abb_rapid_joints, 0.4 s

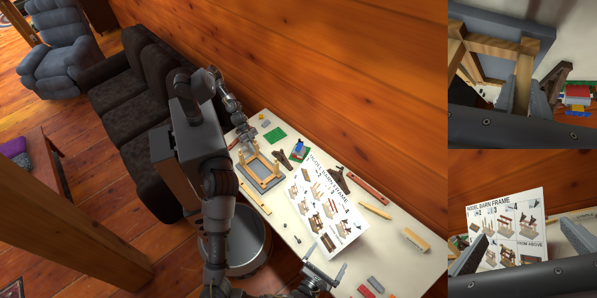R joints -35 43 39 97 -45 39 -140, 374 -510 1012, 81 58 -7, 57 -81 -12, 110. L joints 39 64 -96 125 -12 -21 42, 307 210 851, 22 -61 -76, 94 34 1, 21. Torso joints 841. Base. Camera 109 -749 2105, 1 64 -77, 95 -24 -19
T_ROB_R: MoveAbsJ [-35.3,43.1,38.8,97.0,-45.3,39.4,-140.2], vmax, fine, tool0;
T_ROB_R: g_MoveTo 110.0;
T_ROB_L: MoveAbsJ [38.8,64.2,-96.4,124.9,-12.4,-21.1,42.1], vmax, fine, tool0;
T_ROB_L: g_MoveTo 21.3;
Set_torso [841.5];
Set_base [0.0,0.0,0.0];

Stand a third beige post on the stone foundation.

T_ROB_R: MoveAbsJ [-35.4,43.1,38.8,97.0,-45.3,39.4,-140.1], vmax, fine, tool0;
T_ROB_L: MoveAbsJ [39.0,64.0,-96.4,124.7,-12.9,-21.0,42.7], vmax, fine, tool0;
T_ROB_L: g_MoveTo 49.3;
Set_base [0.1,0.0,0.0];
